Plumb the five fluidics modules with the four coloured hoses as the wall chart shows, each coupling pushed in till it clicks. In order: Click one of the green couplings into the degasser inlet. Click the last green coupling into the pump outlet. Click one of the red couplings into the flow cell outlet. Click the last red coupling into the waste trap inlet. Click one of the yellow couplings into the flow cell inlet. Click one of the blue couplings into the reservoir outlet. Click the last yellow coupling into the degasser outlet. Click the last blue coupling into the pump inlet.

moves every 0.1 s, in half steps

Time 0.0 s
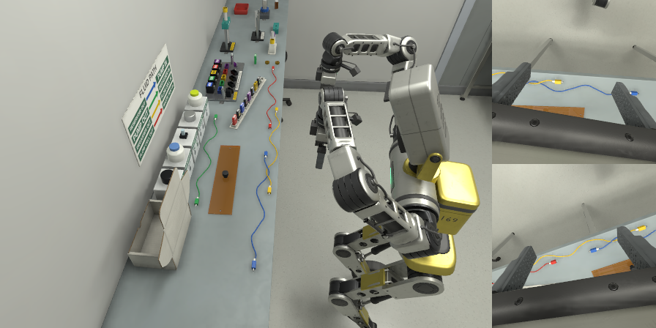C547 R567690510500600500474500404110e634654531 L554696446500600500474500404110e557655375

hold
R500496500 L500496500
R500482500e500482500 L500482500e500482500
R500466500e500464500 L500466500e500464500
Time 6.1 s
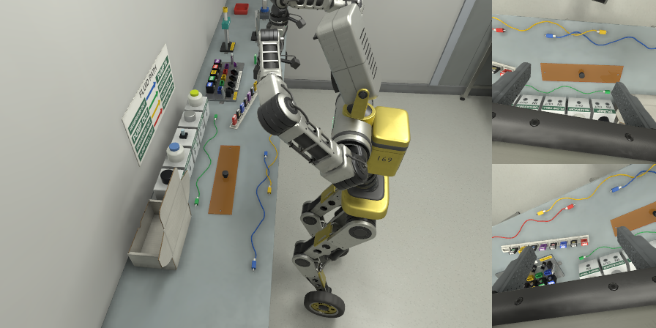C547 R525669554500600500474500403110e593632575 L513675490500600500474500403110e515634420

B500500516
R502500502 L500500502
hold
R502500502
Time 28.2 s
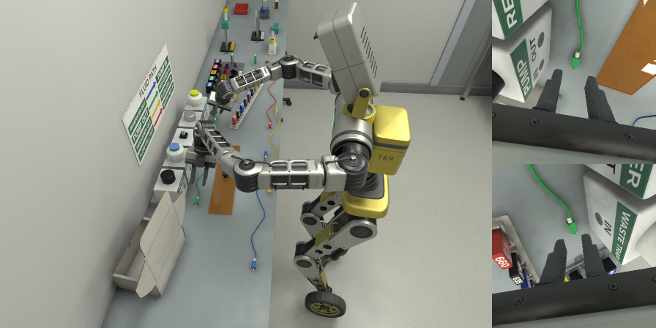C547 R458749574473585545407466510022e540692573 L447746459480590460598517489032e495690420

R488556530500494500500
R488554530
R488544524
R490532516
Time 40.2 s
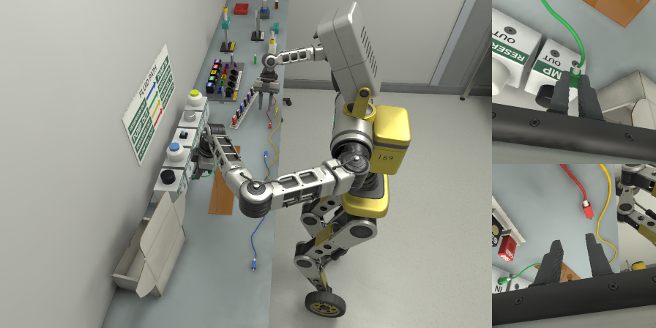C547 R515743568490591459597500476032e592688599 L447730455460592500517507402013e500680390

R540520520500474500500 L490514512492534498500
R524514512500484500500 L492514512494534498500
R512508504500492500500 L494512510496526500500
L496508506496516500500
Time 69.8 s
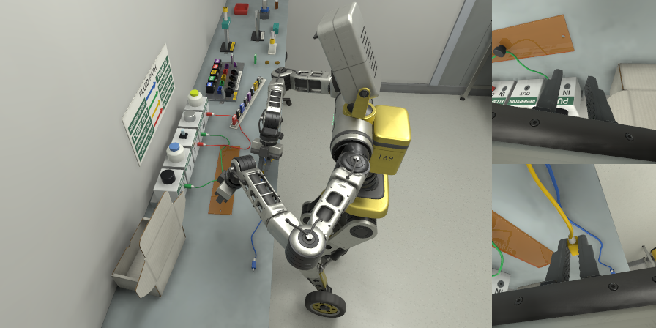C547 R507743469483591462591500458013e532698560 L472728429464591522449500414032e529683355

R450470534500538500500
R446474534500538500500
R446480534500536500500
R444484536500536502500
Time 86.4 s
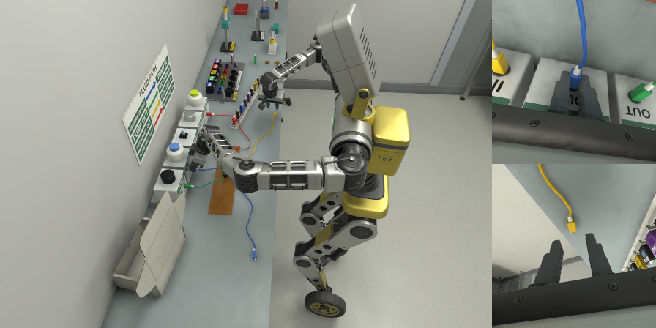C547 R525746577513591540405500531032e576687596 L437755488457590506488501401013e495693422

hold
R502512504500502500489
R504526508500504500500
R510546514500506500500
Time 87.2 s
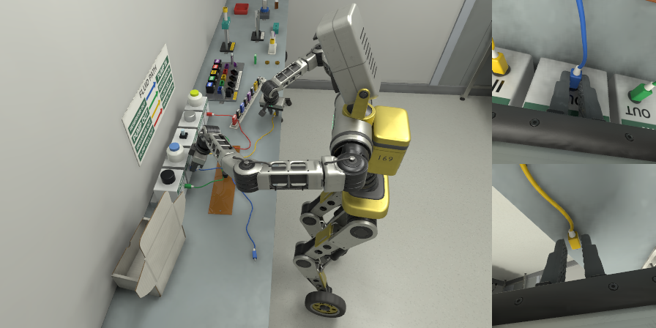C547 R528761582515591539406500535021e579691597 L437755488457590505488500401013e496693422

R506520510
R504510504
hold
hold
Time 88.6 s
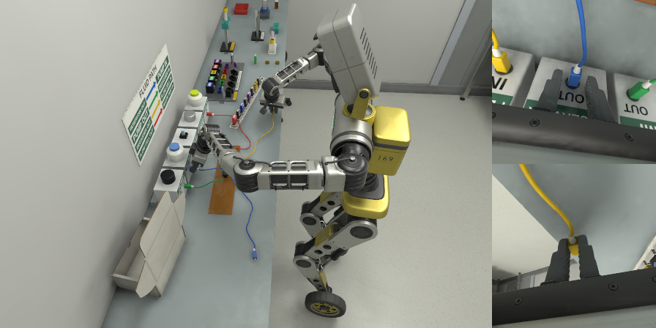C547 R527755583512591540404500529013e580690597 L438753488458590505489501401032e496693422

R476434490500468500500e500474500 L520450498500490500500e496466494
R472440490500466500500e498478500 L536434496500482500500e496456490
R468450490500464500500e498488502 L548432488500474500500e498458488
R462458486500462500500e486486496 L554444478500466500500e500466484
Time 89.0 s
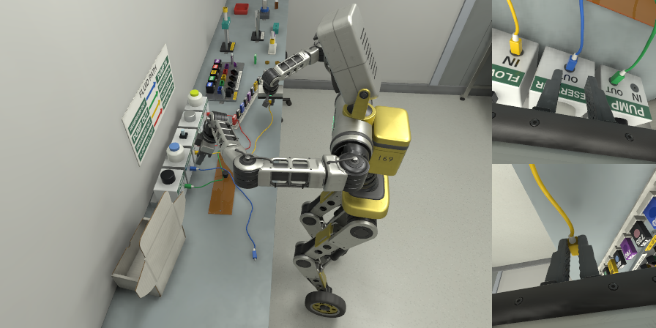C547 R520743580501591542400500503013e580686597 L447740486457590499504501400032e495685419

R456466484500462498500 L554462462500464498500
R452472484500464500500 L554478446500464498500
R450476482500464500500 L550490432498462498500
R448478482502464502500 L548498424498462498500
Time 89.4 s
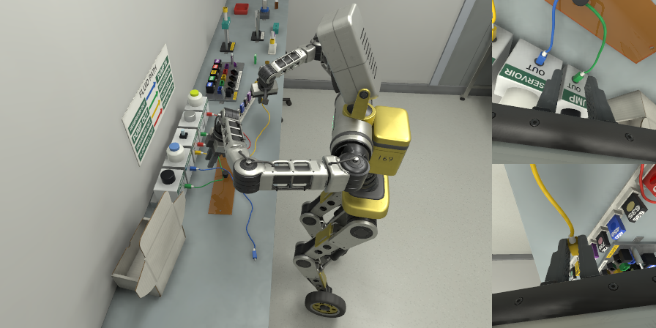C547 R510737576490591541403500475013e575683596 L458735474459590487531501405032e495681412

R446480482500464502500 L546502420500462500500
R444482480500462500500 L546504420500464500500e508496444
R444484480500462500500 L546504420500464498500e510496448
R442488480500464500500 L546504420500462498500e512500448
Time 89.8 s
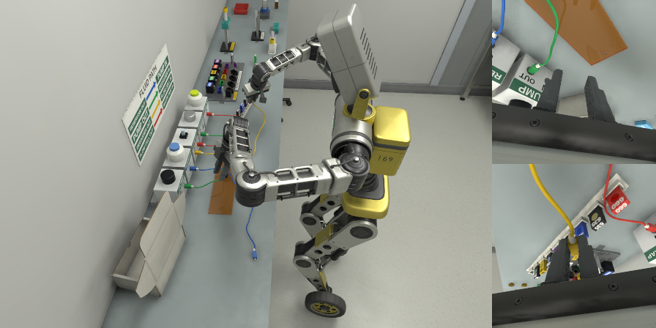C547 R498733572479591536414500450013e569682594 L468735457464591477555501417032e497681400

R442488480500464500500 L548504420498462498500e514502446
R442488480500464502500 L546502420498464498500
R442490480500464502500 L546502420500464500500e522492442
R442492480500462500500 L546502420500464500500e526482442
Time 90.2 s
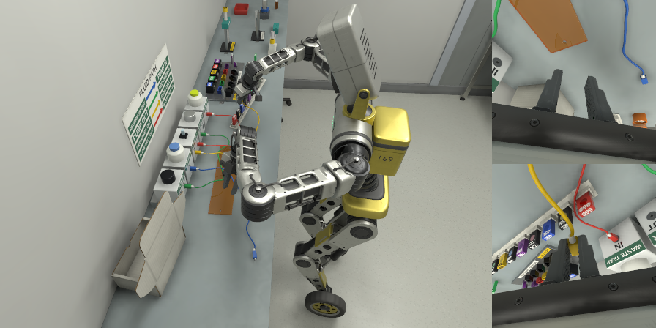C547 R486731567470591529430500428013e563681591 L479736440471590469576501434032e501680388

R440494480500462500500 L546502420500464498500e528490444
R442496480500464502500 L546502420500464498500e532500442
R442500480500464502500 L546506422498464498500
R444502482500464500500 L544510424498464500500
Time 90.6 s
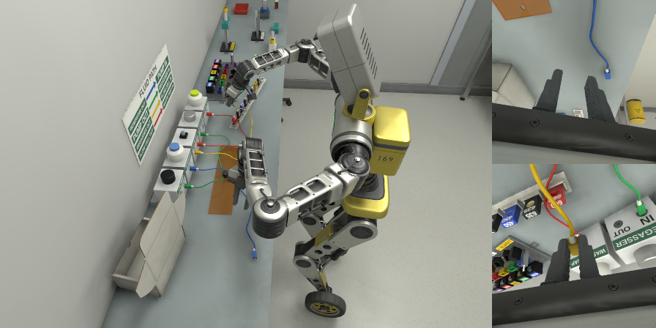C547 R473730563463591520453500412013e557681588 L489737423481591462590501457032e508680375

R444506482500462500500 L542516426500464500500
R444510480500462502500e470502480 L542526428500464498500
R446514482500464502500 L540534432500464498500
R450518484500468500500 L534536438500468500500
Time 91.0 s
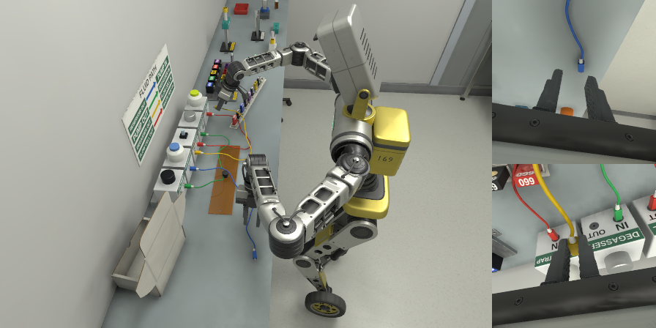C547 R461733559459591509478500402013e551682583 L498743408492591459598500482032e518684363

R464518488500476500500 L526528454500476500500
R478512492500484502500 L516520472500484500500
R490504498500492502500 L508510488
hold
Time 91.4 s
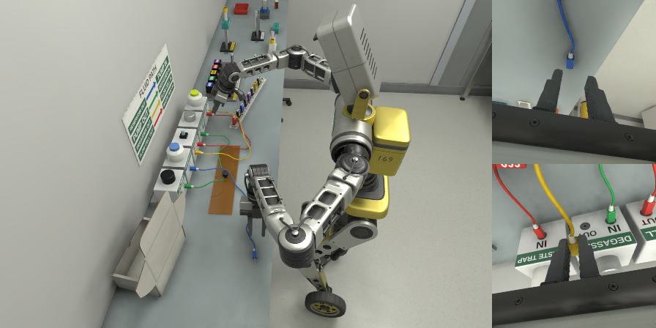C547 R457735557457590505488500401013e548684581 L501746403496591458600501492032e524686358

R500500500
hold
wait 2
R498514496
R496530492
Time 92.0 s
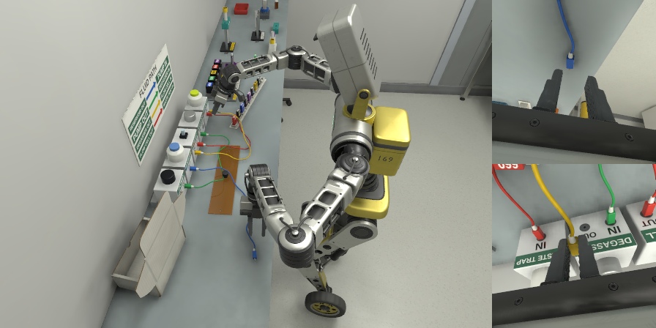C547 R457737557458590505488500401013e547685580 L501746403496591458600501492032e524686358

R492552488
R488568484
R486574484
R484568486e482526480
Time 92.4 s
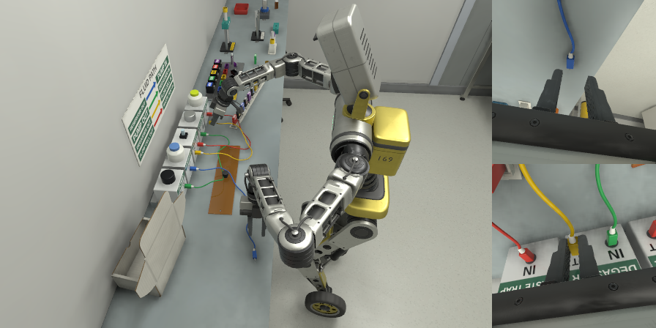C547 R454751554458590505488500401013e544691578 L501746403496591458600501492032e524686358

R480542492
R476516498
R476504502
R476500504
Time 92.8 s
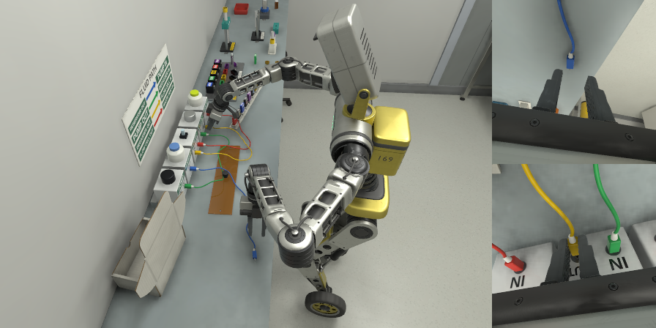C547 R449755553458590505488500401013e540694573 L501746403496591458600501492032e524686358

R474500504500500504500
R470502504500500506500
R466502504502500508500
R462502506
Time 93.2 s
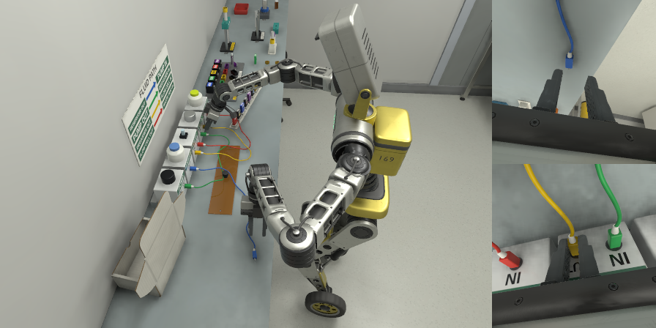C547 R447755554457590505488500401013e538694570 L502746403496591458600501492032e524686358

hold
R466502506500500510500
hold
R468502504
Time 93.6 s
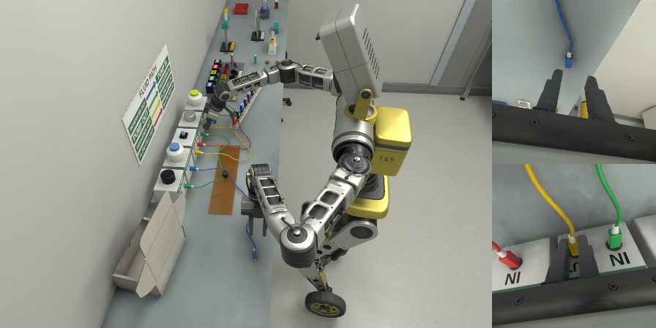C547 R447755554458591505488500401013e538695569 L502746403496591458600501492032e524686358

R476502504500500508500
R484502502500500506500
R492502500500500504500
R496500500
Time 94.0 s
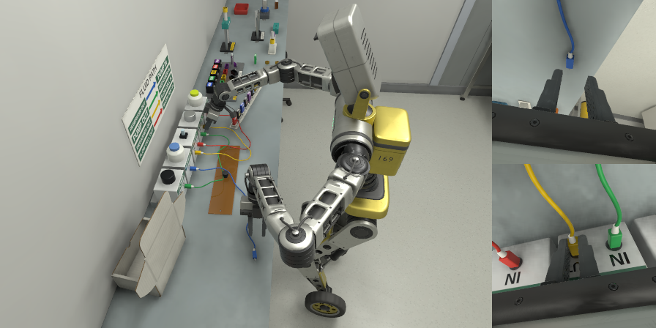C547 R447755554458591505488500401013e538694570 L501746403496591458600501492032e524686358

R500500498500500502500
R502500498
R504500498 L498500500
hold
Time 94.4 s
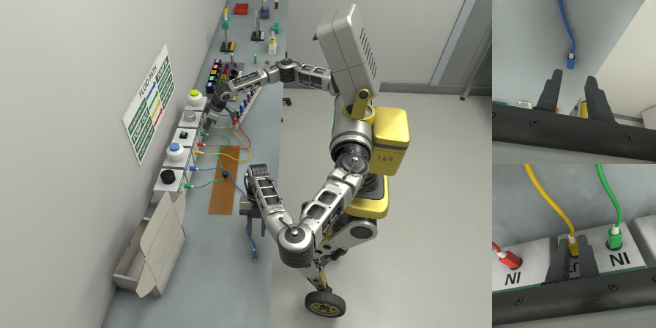C547 R447755554457590505488500401013e539694571 L501746403496591458600500492032e524686358

hold
hold
R504500498500500498519 L500510494500496500489
R504498498 L496524488500490500500
R504486500 L490542478500482500500
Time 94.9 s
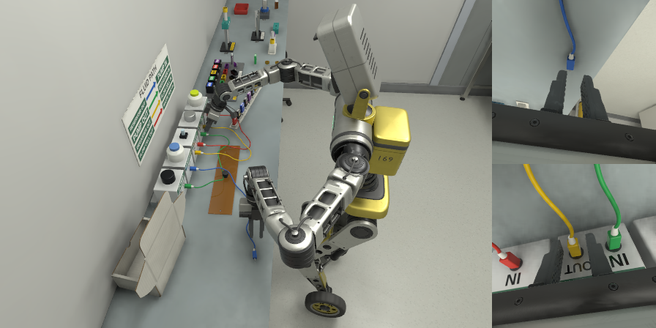C547 R447755553458590505488500401032e539694571 L500748402498591458600500496021e524686357

R506470500 L486556474500478500500
R520448498e516470522 L492558472500484500500
R536432496500496500500e528460534 L498550476e506510498
R556430496500494500500e542460544 L500536482e506502496
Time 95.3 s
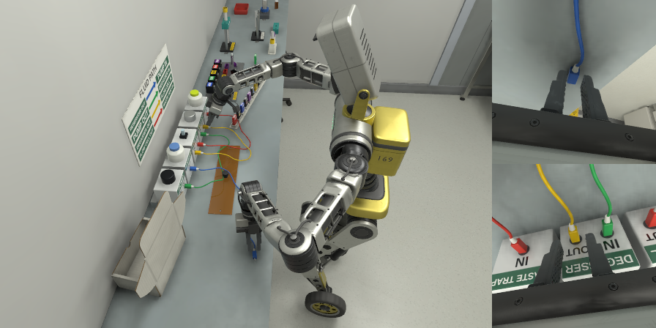C547 R452745553458590505489500401032e542689576 L499760396503591458600500507021e526689357

R572436496500492500500 L500522490500500500479
R586450502500492498500 L502510496
R592464510500492498500 L500502500
R596476514498492498500
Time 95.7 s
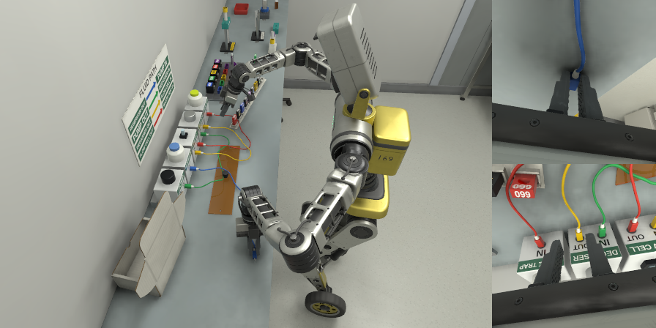C547 R469734554457590502495500400032e556683587 L499763395503591458600500507013e526690356

R598482514498492500500
R600484514500492498500
R600486514500492498500e592492532
R596486514500492498500
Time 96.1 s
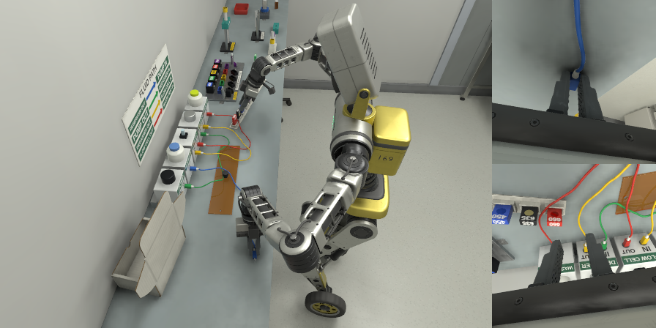C547 R490730557457590500501500400032e575682596 L499763395503590457600500507013e526690356

R588486514500492498500
R566490512500494498500
R540494508
R518498502
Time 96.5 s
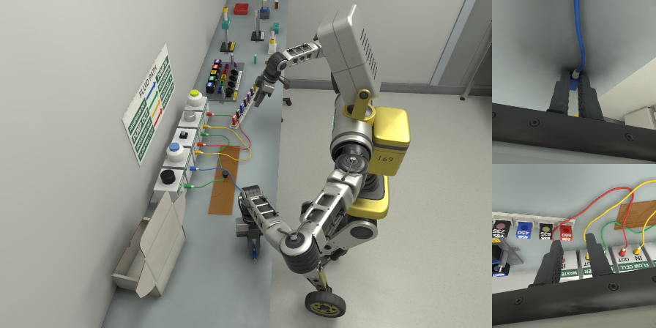C547 R505728560458591498505500400032e589683599 L499763395502591458600500507013e526690356

hold
hold
hold
L500486500
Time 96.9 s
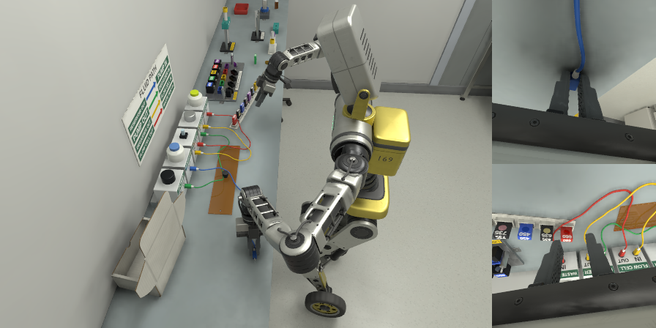C547 R505728560458591498505500400032e590683599 L499763395503591458600500507013e526690356

L500468502500504500500
L494446512500516500500
L490434524500526500500
L486434532500534500500
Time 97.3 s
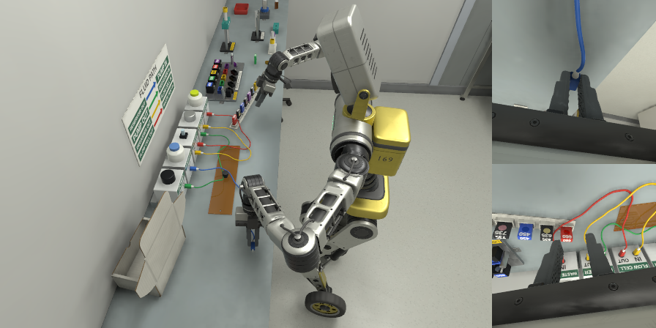C547 R505728560458591498505500400032e590683599 L497751398497591458600500493013e527688356

L482444534498538500500e482476516
L478454538498538500500
L474462540500538500500
L468470544500538500500
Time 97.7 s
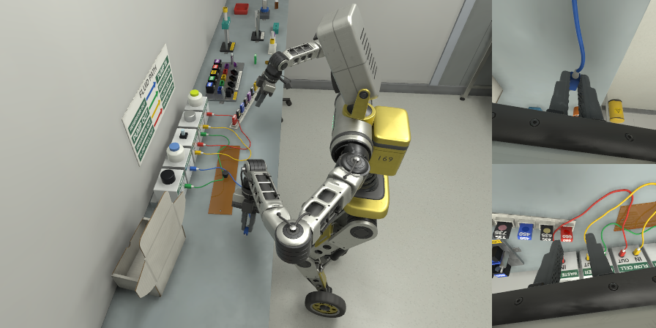C547 R505728560458591498505500400032e590683599 L492741406485590460594500465013e522683359

L464474546500538500500
L464478548500538500500
L462480550500538500500
L460482550500538502500
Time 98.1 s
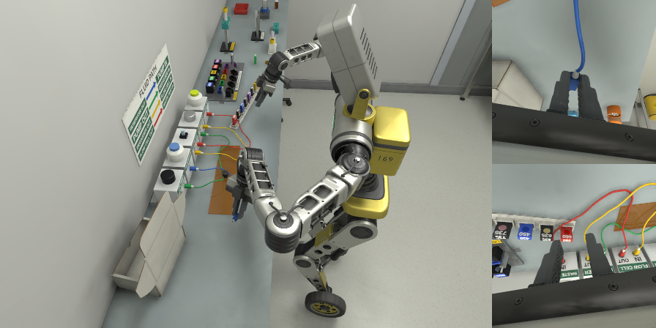C547 R505728560458591498505500400032e590683599 L484736417474590466580500440013e516681365

L458484550500538502500
L458486550502538500500
L458488550502538500500
L456490548500538500500e484484522
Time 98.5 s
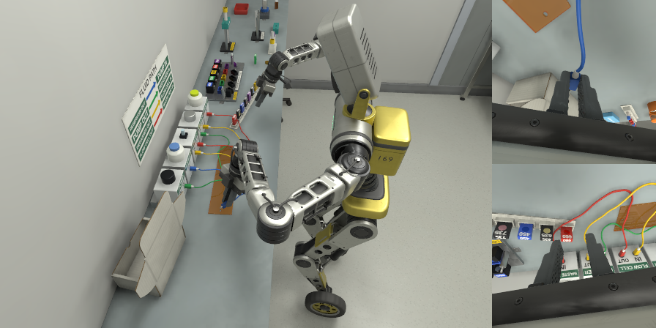C547 R505728560458591498505500400032e590683599 L476734426466590474562500422013e511680371

L454490546500538502500e484488526
L452492544500538502500e486494522
L452496540500538500500
L450496538500538500500
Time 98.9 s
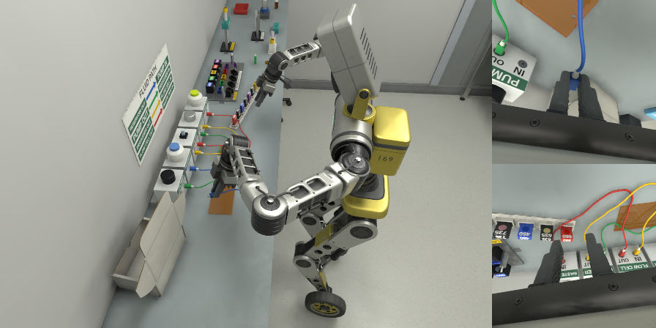C547 R505727560458591498505500400032e590683599 L464732437460590485534500406013e508678376

L448498536500538500500
L446502532502538502500
L444506528502538502500
L444510522500538500500
